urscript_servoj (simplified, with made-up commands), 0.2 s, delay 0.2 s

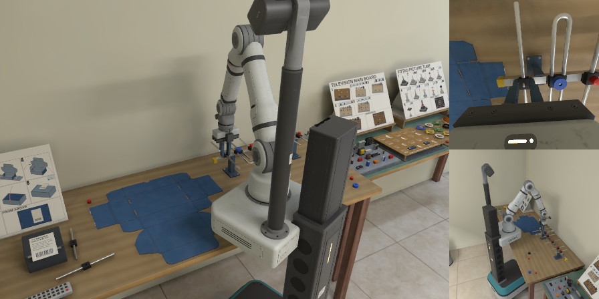R joints 26 30 128 0 23 -7, 426 -180 117, 0 0 -100, -33 -94 0, 21. Torso joints 548. Base. Camera -576 969 1003, 57 -65 -49, -74 -67 2
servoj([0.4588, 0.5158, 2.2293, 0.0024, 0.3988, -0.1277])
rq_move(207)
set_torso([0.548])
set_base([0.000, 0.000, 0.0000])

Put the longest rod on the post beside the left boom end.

servoj([0.4584, 0.5211, 2.2283, 0.0032, 0.3937, -0.1280])
rq_move(176)
set_base([0.000, 0.000, 0.0001])
